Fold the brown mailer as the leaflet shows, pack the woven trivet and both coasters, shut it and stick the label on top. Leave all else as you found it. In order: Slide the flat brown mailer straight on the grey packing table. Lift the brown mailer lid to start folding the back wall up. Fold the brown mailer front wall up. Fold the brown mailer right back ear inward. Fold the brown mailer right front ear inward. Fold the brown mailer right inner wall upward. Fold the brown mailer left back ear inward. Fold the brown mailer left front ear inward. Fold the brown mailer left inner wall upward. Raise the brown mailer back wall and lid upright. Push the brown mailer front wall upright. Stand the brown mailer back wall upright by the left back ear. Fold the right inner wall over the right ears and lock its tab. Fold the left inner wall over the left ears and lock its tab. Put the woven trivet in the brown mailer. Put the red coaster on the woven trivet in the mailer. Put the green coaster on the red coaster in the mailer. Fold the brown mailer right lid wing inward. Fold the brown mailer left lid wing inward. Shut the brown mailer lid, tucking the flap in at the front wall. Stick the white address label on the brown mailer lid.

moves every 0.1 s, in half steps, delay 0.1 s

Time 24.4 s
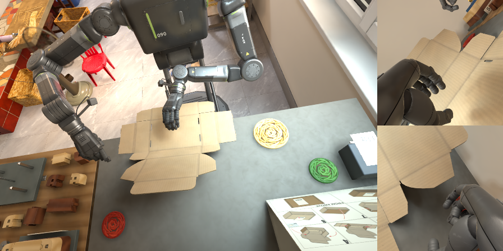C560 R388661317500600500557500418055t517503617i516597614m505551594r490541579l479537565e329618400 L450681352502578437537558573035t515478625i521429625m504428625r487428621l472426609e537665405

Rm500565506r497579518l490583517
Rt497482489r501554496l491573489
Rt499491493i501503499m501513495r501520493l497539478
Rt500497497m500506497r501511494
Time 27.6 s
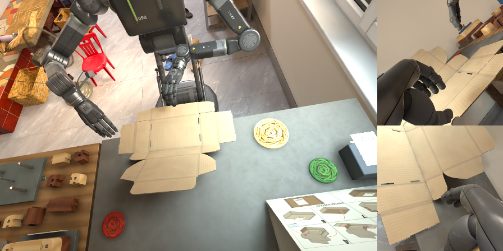C560 R387663350500600500574500433096t515480619i521603625m504605625r488605621l472602603e322637420 L449682390480576438530565569035t515478625i521428625m504428625r487428621l472426609e547653447

R612506482498468501500t500509504i500490500m500487500r500488500l500490504 L530564496e516496523
R609506481500468500500t500510504i500496500m500495500r500490500l500496502 L504566491e490514506
R609506481500468500500t500513503i500497500m500495500r500496500l501497501 L496548493
R612508482500468500500i500497500m500497500r500497500 L495524496
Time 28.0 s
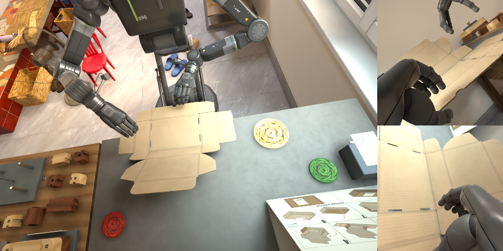C560 R410665347499600500587501451087t515490623i521593626m504593625r488592622l472593608e339641407 L454693390476574438527567569035t515478625i521428625m504428625r487428621l472426609e548653450

R612508482499468498500t500510501
R610514483499468498500t500504500
R599526485499472498500t500503500 L501498502
R570558490500480500500t500503500
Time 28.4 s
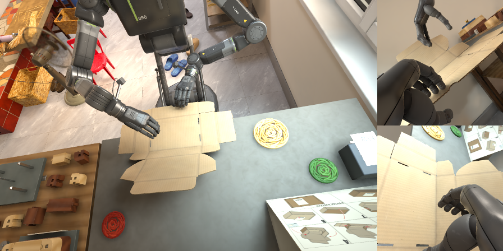C560 R432668343500600500596500472074t515500625i521590626m504590625r488590622l473591608e357641397 L454695390476574438527567569035t515478625i521428625m504428625r487428621l472426609e547654450

R534584495
R507592500t500503500
R499578503499500498500t500503500i500498500m500498500
R497554502t500513500i500492500m500495500 L498498501
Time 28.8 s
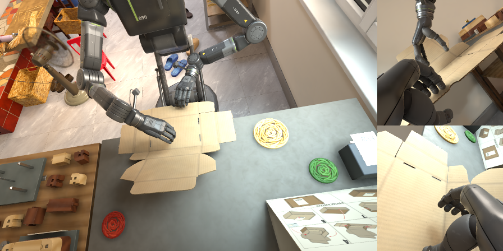C560 R439683342499600501598501478071t515503625i521590626m504590625r488590622l473591608e362647399 L454695390476575438527567569035t515478625i521428625m504428625r487428621l472426609e547654450

R498540501t500501500i501500500m500499500 L499498498
R500530500i500502500m500502500 L498498485
R499528503 L498494469
R499520503 L496482461
